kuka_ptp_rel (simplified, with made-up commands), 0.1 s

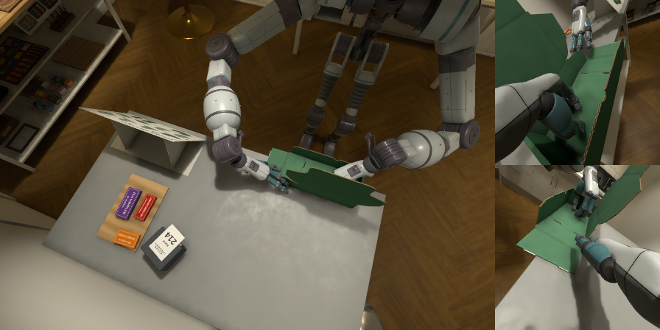R joints 80 50 -63 85 102 -67 -63, 736 -249 848, 1 2 -100, 9 100 2, 35, tips 72 128 92, 37 177 119, 6 189 126. L joints 55 35 -38 116 48 -77 5, 645 70 873, -1 0 -100, -70 71 1, 25, tips 21 -35 153, 30 -80 154, 5 -81 154. Torso joints 466. Base. Camera 1076 -120 1893, -34 -18 -93, -36 93 -5

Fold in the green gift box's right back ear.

R: PTP_REL {A1 -0.51, A2 1.22, A3 -0.25, A4 2.50, A5 -0.20, A6 0.89, A7 1.22}
R: GRIP(35.1)
L: GRIP(21.3)
